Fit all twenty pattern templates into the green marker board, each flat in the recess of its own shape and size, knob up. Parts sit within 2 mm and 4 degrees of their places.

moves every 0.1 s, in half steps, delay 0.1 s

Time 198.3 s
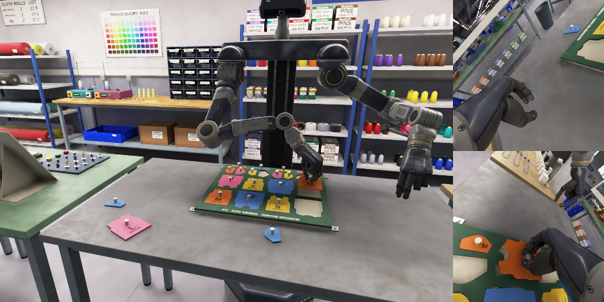C519 R580612489499600501582501443004t514535624i524554625m506554625r490542558l478541553e483576517 L634600437499600500557500582022t515472625i524435625m506434626r490460566l478461559e673555531

R493508504
R491516504502502499500
R495512503
R499506502
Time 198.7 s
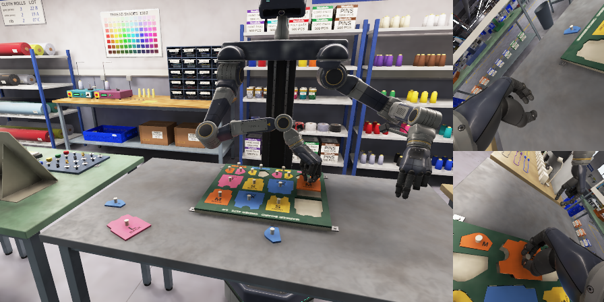C519 R579613490499600502581502442004t514535624i524554625m506554625r490542558l478541553e482577518 L634600437500600500557500582022t515472625i524435625m506434626r490460566l478461559e673555531

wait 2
L499498502
hold
R499500502
R501510504497496503500
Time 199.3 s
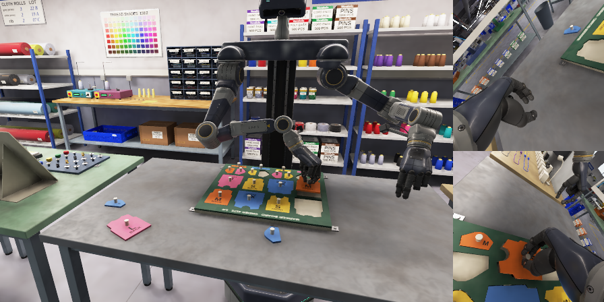C519 R579614490499600502581502442004t514535624i524554625m506554625r490542558l478541553e482577519 L634600437499600500557500582022t515472625i524435625m506434626r490460566l478461559e673555531

R503520503495492505500
R503520503497494505500
R501516502
R499510502
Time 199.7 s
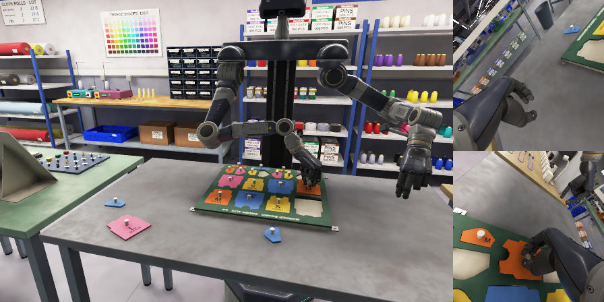C519 R579618490496600500583503445004t514535624i524554625m506555625r490542558l478541553e483577518 L634600437499600500557500582022t515472625i524435625m506434626r490460566l478461559e673555531

R498504501
R501500498
R503500495
R501502498497500497500
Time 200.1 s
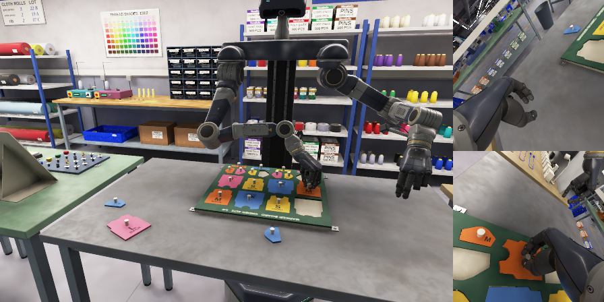C519 R580620489496600500583503445004t514535624i524554625m506554625r490542558l478541553e483577518 L634600437499600500557500582022t515472625i524435625m506434626r490460566l478461559e673555531

R499504502495500495500
R495504505493500496500
R495502505495500495500t500505499m500498499
Rt500502500i500499500m500499500
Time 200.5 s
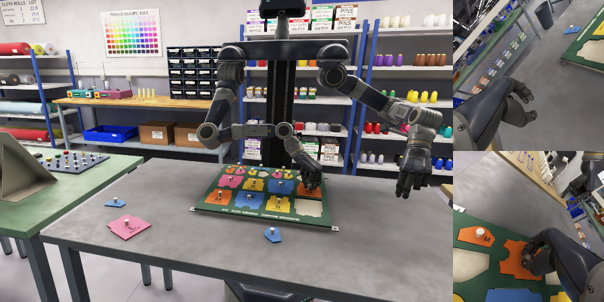C519 R580621489499600497583499445004t514535624i524553625m506554625r490542558l478541553e482579521 L634600437499600500557500582022t515472625i524435625m506434626r490460566l478461559e673555531

R499500502t500499500i500501500m500501500
Rt500497500i500502500m500502500
Rt500496500i500504500m500503500
Rt500495500i500505500m500504500
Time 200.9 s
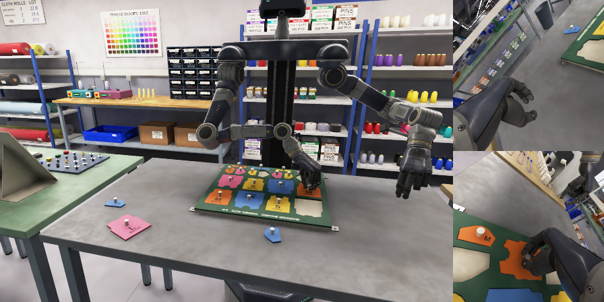C519 R580621489500600496583498445007t514533624i524555625m506556626r490542558l478541553e481579522 L634600437499600500557500582022t515472625i524435625m506434626r490460566l478461559e673555531

Rt500494500i500509500m500509500r500498503l500499502
Rt501496500r500499505l500499504
hold
Rt501499500i500502500r500500503l500500503
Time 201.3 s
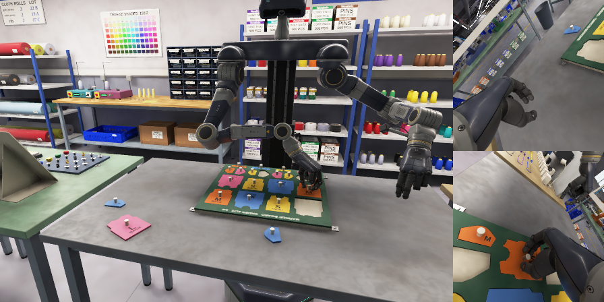C519 R580621489500600496583498445021t514527624i524563625m506564625r490541561l478540555e481579522 L634600437499600500557500582022t515472625i524435625m506434626r490460566l478461559e673555531

Rr500500502
Rr500500502l500500502
Rr500500502
Rl501500501
Rl501499501
R499496502t500496500i500504500m500504500r500499501
R497478503
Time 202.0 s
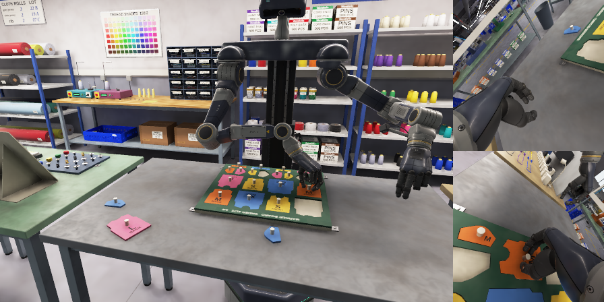C519 R580621489500600496583498445024t515527624i524565625m506566626r490541565l479539559e481579522 L634600437499600500557500582022t515472625i524435625m506434626r490460566l478461559e673555531

R490458503t500498500
R463450500500506500500t500501500e474486495
R431456496500510500500e450486515
R401474493500514500500e429492546
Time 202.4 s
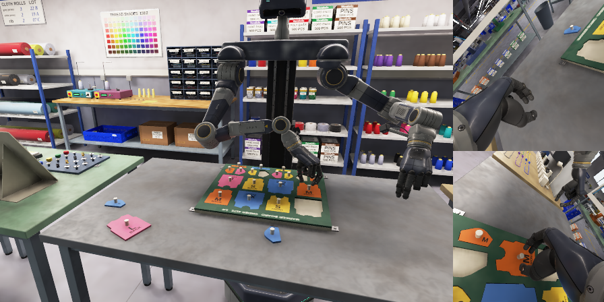C519 R576613489500600496582498443030t515524624i524569625m506569626r490540566l479539559e479577521 L634600437499600500557500582022t515472625i524435625m506434626r490460566l478461559e673555531

R380492492502516499500t500504500i500496500m500496500e415490568
R372500492502518501500t500504499i499498500m500498499r500500499e413482577
R371500491501518502500t500503500i500497500m500497500r500501500e417470578
R373500490501518502500t500503500i500499500m500498500
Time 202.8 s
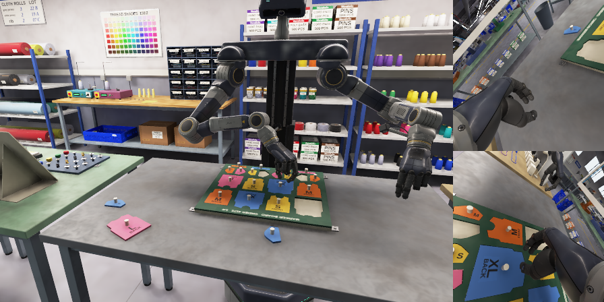C519 R552610487500600497575498434024t515527624i524566625m506567625r490540566l479539559e461575535 L634600437499600500557500582022t515472625i524435625m506434626r490460566l478461559e673555531

R371500491502518499500t501505499i500497499m500497499r500500498l500500498
R371500491502516499500t500501500i500499500m500499500r500499500l501500500
R371500491502516501500t500498500l500500501
R371500491502518501500i500501501r500500501l500500501
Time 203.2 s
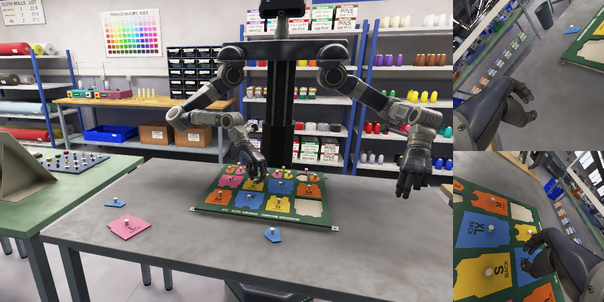C519 R523610484500600497565498424018t515531624i524564625m506564625r490540565l479539558e445565554 L634600437499600500557500582022t515472625i524435625m506434626r490460566l478461559e673555531

R373500490500518500500
R373500488500518500500
R373500488502518499500
R373500490502518499500
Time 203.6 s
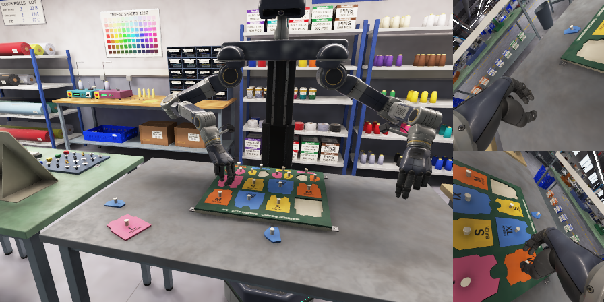C519 R494610482499600498554499416022t515528624i524565626m506565625r490540566l478539560e438554569 L634600437499600500557500582022t515472625i524435625m506434626r490460566l478461559e673555531

R373500490500518500500e492468533
R373500490500518500500e495476526
R373500490500518500500e498488517
R376500491500518500500e500496506
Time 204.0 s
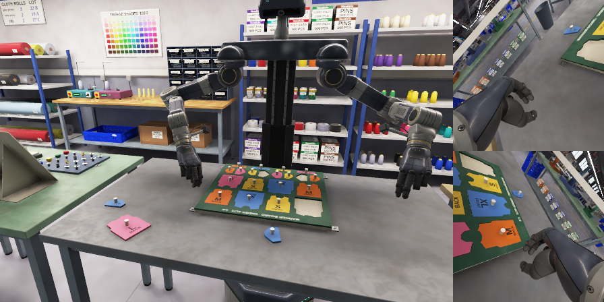C519 R466610479500600499542499409022t515528624i524565626m506565625r490540566l478539559e436547577 L634600437500600500557500582022t515472625i524435625m506434626r490460566l478461559e673555531

R376500491500518500500e499500498
R373500490500518500500e499502488
R373498490500518500500e496500476
R375500490500518500500e494500469
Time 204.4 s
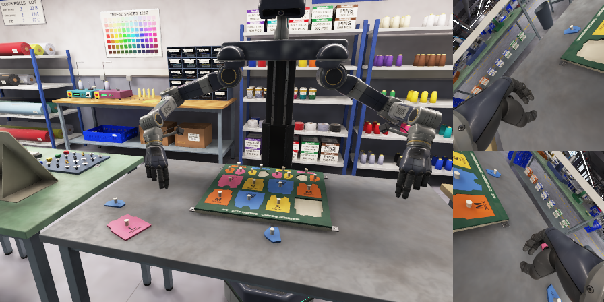C519 R437611477500600499529499404022t515528624i524565626m506565625r490540566l478539559e436547577 L634600437500600500557500582022t515472625i524435625m506434626r490460566l478461559e673555531

R378500491502518501500e494500460
R388500492502516501500e494498454
R403504493500514500500e496498453
R424514495498512501500e499504457
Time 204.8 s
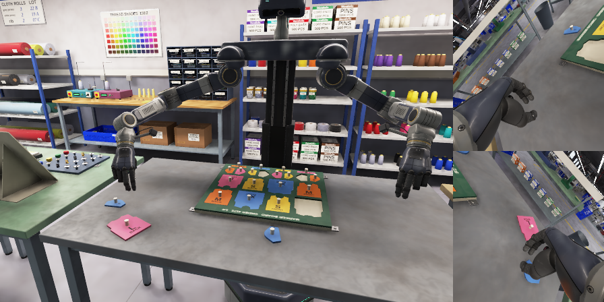C519 R410611474501600500516500401022t515528624i524565626m506565625r490540566l478539559e435547569 L634600437500600500557500582022t515472625i524435625m506434626r490460566l478461559e673555531

R445524496499508502500
R467528499501506502500
R484524500
R494514502
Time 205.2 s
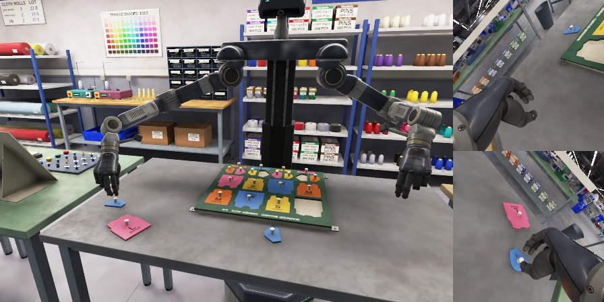C519 R397616473501600500510500400022t515528624i524565626m506565625r490540566l478539559e435548560 L634600437500600500557500582022t515472625i524435625m506434626r490460566l478461559e673555531

R501506502
hold
hold
R503516503501500502500
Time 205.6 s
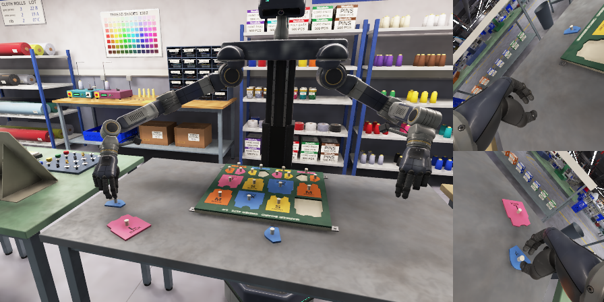C519 R396618473501600500509500400022t515528624i524565626m506565625r490540566l478539559e435549559 L634600437500600500557500582022t515472625i524435625m506434626r490460566l478461559e673555531

R503530505
R503530503
R502520501t500504501i500495500m500496500
R502508501i500494500m500495500
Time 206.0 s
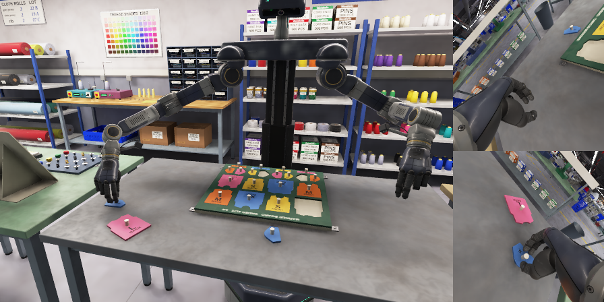C519 R397623473500600500509500400022t515528624i524565626m506565625r490540566l478539559e437552558 L634600437500600500557500582022t515472625i524435625m506434626r490460566l478461559e673555531

R501502502t500505500i500493500m500495500
Rt500507500i500493500m500495500
Ri500493500m500495500
Rt500506500i500493500m500495500
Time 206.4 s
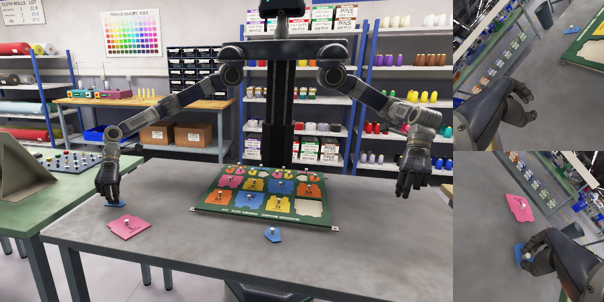C519 R397624473500600500509500400010t515533625i524558626m506559626r490540566l478539559e437552557 L634600437500600500557500582022t515472625i524435625m506434626r490460566l478461559e673555531

Rt500501499i500498499m500495500
Ri499499499m500494500
Rt500507498i499494498m500498499
Rt501513497i499494498m500499498r500500497l500500498
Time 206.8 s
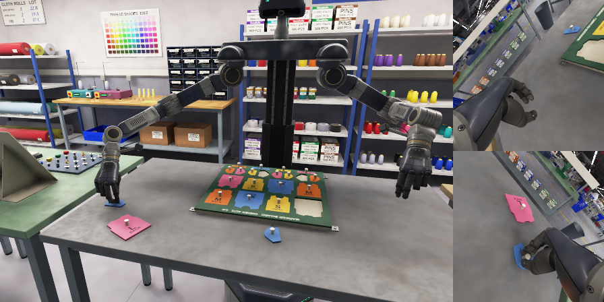C519 R397624473500600500509500400005t515534625i524553627m506554626r490540566l478539559e437552557 L634600437500600500557500582022t515472625i524435625m506434626r490460566l478461559e673555531

R503498503t501512497l501500497
R503482503i499497499r500500497
R507460502t502510497r500500497l501501497e489478521
R527440507498494501500e485470537
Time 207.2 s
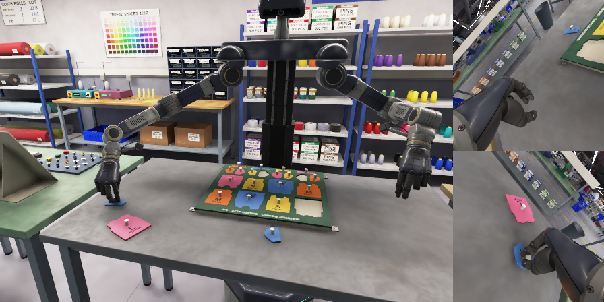C519 R397621473500600500509500400002t513535625i524551626m506555625r490540563l479539557e436550560 L634600437500600500557500582022t515472625i524435625m506434626r490460566l478461559e673555531

R552436515500488500500
R582456522501482502500t504510497m500496498r500501498l500501498
R607482528500474500500
R617496529502472499500e506500548
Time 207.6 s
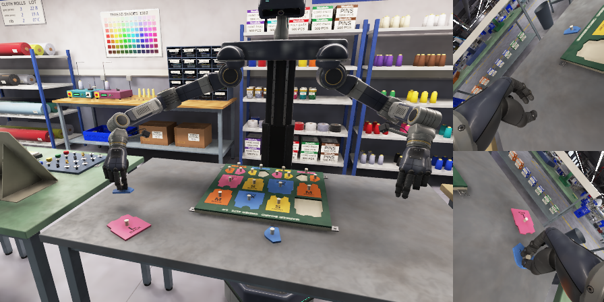C519 R408611476498600500518500402002t514536625i524551626m506555625r490540560l479540555e435547569 L634600437500600500557500582022t515472625i524435625m506434626r490460566l478461559e673555531

R620500530502472499500r500501499l500500499e507498542
R620500530501470498500e510504537
R619500529499472498500e510506528
R619502528500472500500e508504523
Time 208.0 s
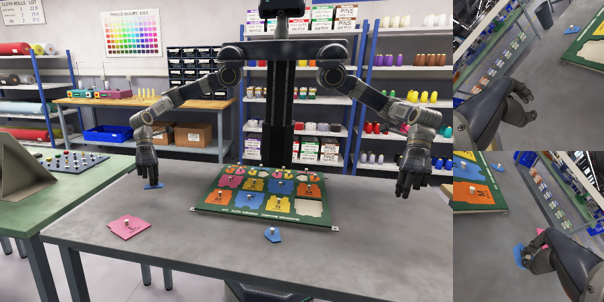C519 R434611482498600501539501408003t514535625i524551626m506555625r490541559l479541553e437547580 L634600437500600500557500582022t515472625i524435625m506434626r490460566l478461559e673555531

R618500531502472499500e506502515
R618500531502472499500e502500508
R617500529500472500500e500502500
R617500529500472500500t504509498i499498499m500497499e498502492
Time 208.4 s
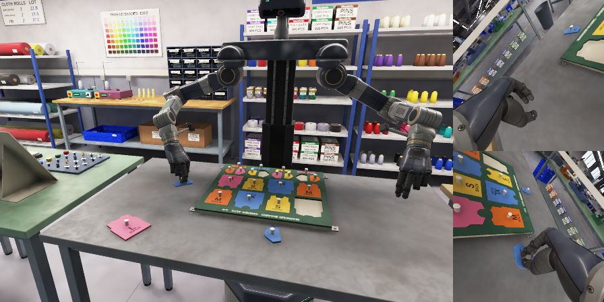C519 R461611489498600501557502418003t514536625i524551626m506555625r490542559l478541553e438548584 L634600437500600500557500582022t515472625i524435625m506434626r490460566l478461559e673555531

R618500531502472499500
R618500531502470499500t503508498l500500501
R617500529499470498500r500500501
R617500529499472498500
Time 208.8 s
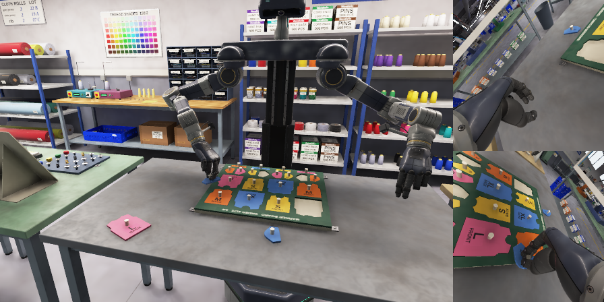C519 R487611495497600501574503433003t515535625i524551626m506555625r490542559l478541553e437549581 L634600437500600500557500582022t515472625i524435625m506434626r490460566l478461559e673555531

R618500531500474500500
R618500531500472500500
R617500529500472500500
R618500531500472500500
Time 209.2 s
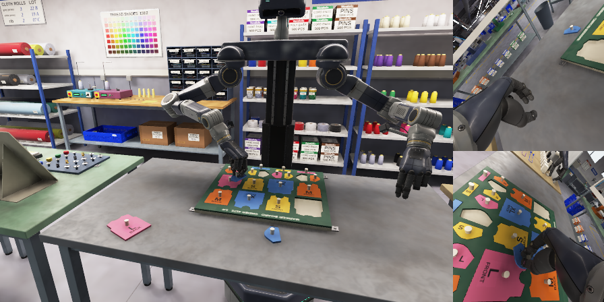C519 R514611501497600500587503451003t515535625i524551626m506555625r490541560l478541554e438555568 L634600437500600500557500582022t515472625i524435625m506434626r490460566l478461559e673555531

R618498531500472500500
R618498531500472500500
R616500531500472500500
R615500530500472500500
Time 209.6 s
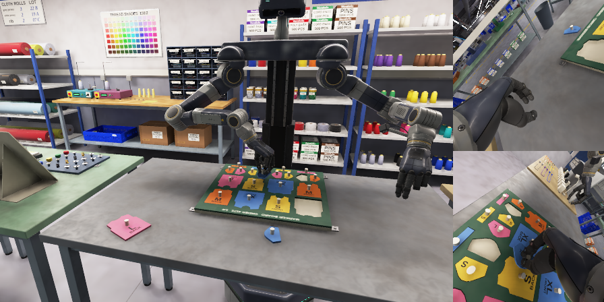C519 R540611508496600500596503471003t515535625i524551626m506555625r490541560l478541554e448567547 L634600437500600500557500582022t515472625i524435625m506434626r490460566l478461559e673555531

R615500530500472500500
R605500530499476498500
R592500525498478499500t503510497i500499499
R574504520498482499500t503511497
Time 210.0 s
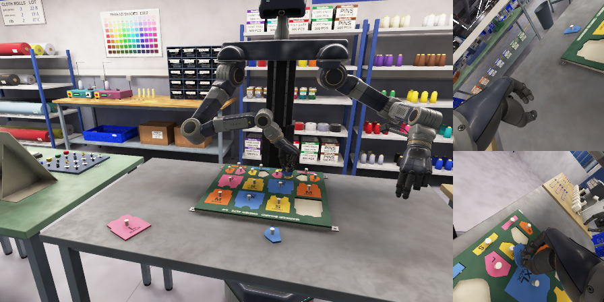C519 R566612514496600500599504491003t515535625i524551626m506555625r490541560l478541554e468577529 L634600437500600500557500582022t515472625i524435625m506434626r490460566l478461559e673555531

R557510518499486498500r499500499
R534514512499490498500m500497498l501500499
R518516506t503510497
R507512502t502509498
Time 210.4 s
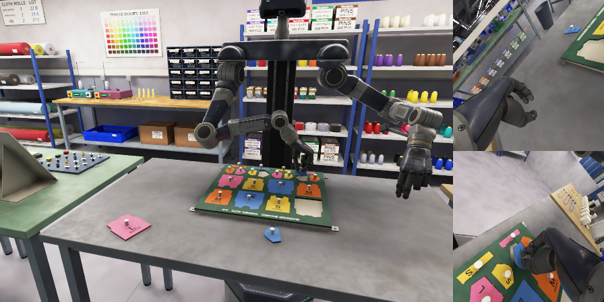C519 R579614517496600499600504502002t515535625i524551626m506555625r490541559l478541554e480579522 L634600437499600500557500582022t515472625i524435625m506434626r490460566l478461559e673555531

Rm500497499l500500501
R498502501r500500501
R499500502
hold
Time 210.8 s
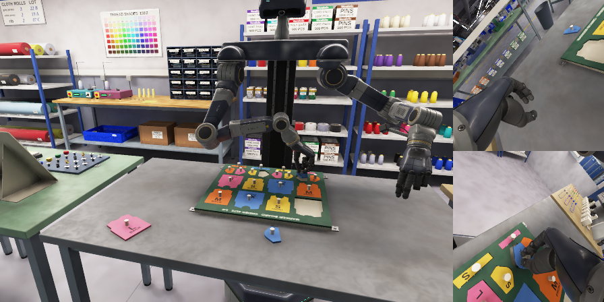C519 R580616517496600499600504503003t515535625i524551626m506555625r490541559l478541554e480579523 L634600437500600500557500582022t515472625i524435625m506434626r490460566l478461559e673555531

hold
R499506502497502505500
R499514504496502509500
R501516504498502507500
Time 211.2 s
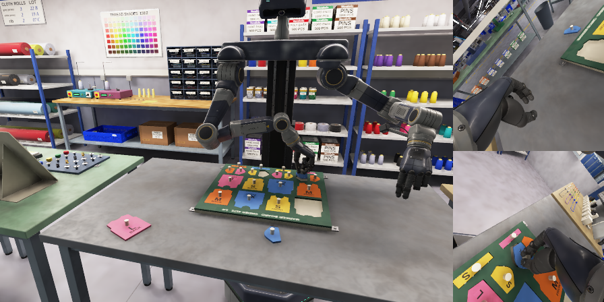C519 R580617517494600498600506502003t515535625i524551626m506555625r490541560l478541554e481579522 L634600437499600500557500582022t515472625i524435625m506434626r490460566l478461559e673555531

R501514504
R499510502
R499504502
R502502506
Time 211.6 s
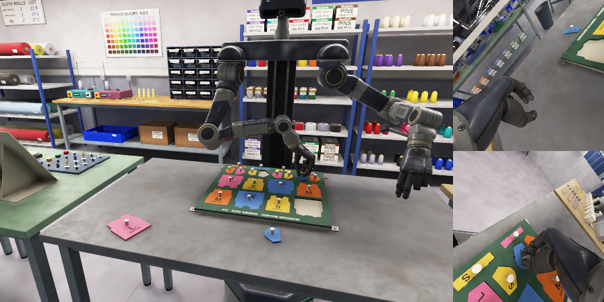C519 R580620518492600497600508501003t515535625i524551626m506555625r490541560l478541554e482580523 L634600437499600500557500582022t515472625i524435625m506434626r490460566l478461559e673555531

R506502507
R503504505501500496500
R497506503502500491500
R494504502501500489500
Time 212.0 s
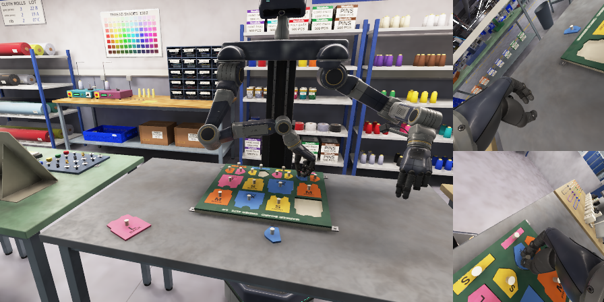C519 R581621518494600497600506501003t515535626i524550626m506554625r490541560l478541554e483581523 L634600437499600500557500582022t515472625i524435625m506434626r490460566l478461559e673555531

R494502500502500493500t502508498m500498499
R496502499501500498500t500503499m500499499
Rt500499500i500501500m500501500
Rt500497500i500503501m500502500
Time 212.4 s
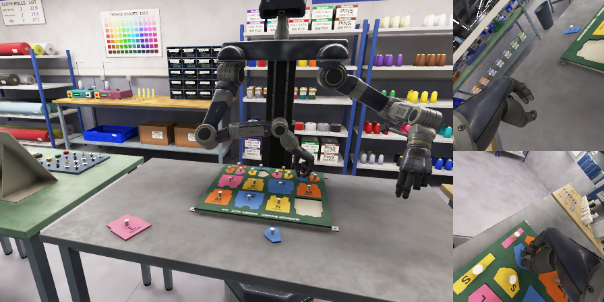C519 R580621518498600499600502501003t515534625i524551626m506555625r490541560l478541554e479581526 L634600437499600500557500582022t515472625i524435625m506434626r490460566l478461559e673555531

Rt500496500i500504501m500504500
Rt500495500i500505501m500504500
Rt500490499i500516499m500510500r500500502l500499502
Rm500507500r500499504l500499504
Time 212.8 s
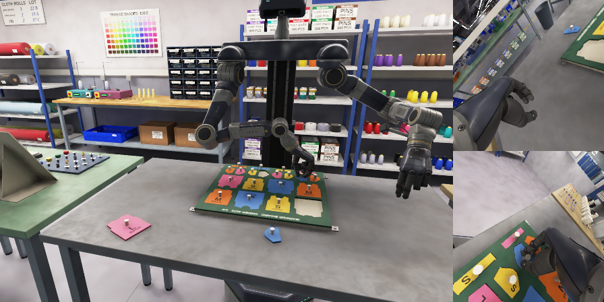C519 R580621518498600499600502501010t515531625i524553626m506559625r490541560l478541554e479581526 L634600437499600500557500582022t515472625i524435625m506434626r490460566l478461559e673555531

Rt500496499i501519496r500499505
Rt500502500i500515497r500499503l501499503
Rt500504500i499509499r500500502l501500501
Ri500497502l501500501
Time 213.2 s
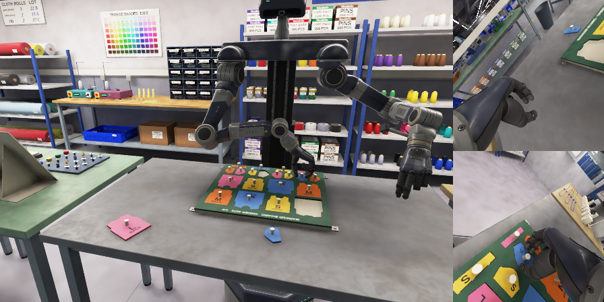C519 R580621518498600499600502501029t515525625i524573623m506565625r490540565l478539559e479581526 L634600437499600500557500582022t515472625i524435625m506434626r490460566l478461559e673555531

Rt500504500i500492503r500500501
Ri500492502
Ri500494500
R497500503t500496499i500499499m500504500
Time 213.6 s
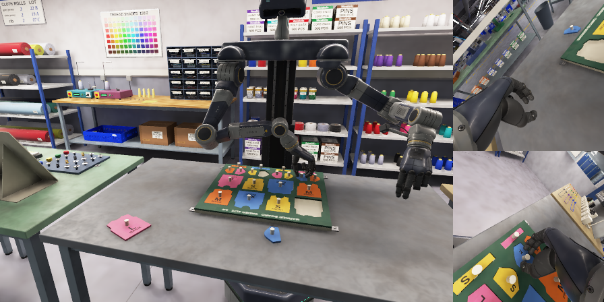C519 R580621518498600499600502501023t515529625i524568626m506565625r490540566l479539559e479581526 L634600437499600500557500582022t515472625i524435625m506434626r490460566l478461559e673555531

R496482501t500496499
R492460500t500496500i500502500e498488484 L499498502
R473452491500508500500i500502500e479484491
R448454476500516500500e459486509
